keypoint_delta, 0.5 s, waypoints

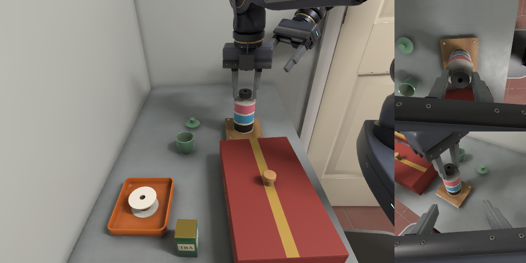R 202 247 654, -62 67 -42, -56 0 83, 78. L 106 287 559, 0 100 0, 98 0 -20, 40. Base. Camera 415, -4 58 81, 100 6 0

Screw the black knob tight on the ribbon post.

R499500501503500499502501498 L501500499460500508538499493 B500501501
